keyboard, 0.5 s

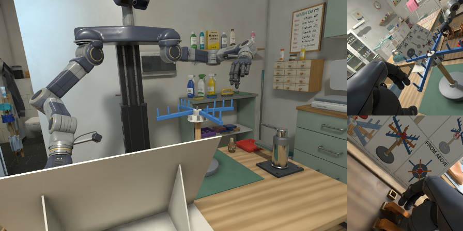R -328 359 491, -10 99 -9, 35 -5 -93, 16, tips 15 32 124, 23 62 125, 6 62 125, -10 40 66, -21 39 59. L 267 80 880, -18 94 -30, 47 35 81, 40, tips 15 -19 125, 24 -74 125, 6 -74 125, -10 -40 66, -21 -39 59. Base. Camera 402, -1 23 97, 100 5 0

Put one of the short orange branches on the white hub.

R> f3 w1 x1 thumb 0 2 0 index 0 -2 0 middle 0 -3 0 L> x1
